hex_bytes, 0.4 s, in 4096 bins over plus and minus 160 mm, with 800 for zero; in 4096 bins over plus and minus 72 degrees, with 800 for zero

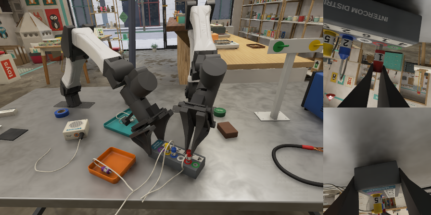R -38 364 442, 50 79 -36, 58 0 81, 60. L 60 315 364, -42 54 -73, 87 1 -49, 13. Camera 1188, -2 46 89, 100 4 0

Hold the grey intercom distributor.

80080080080080080056880F7EA80A8148037F8F74
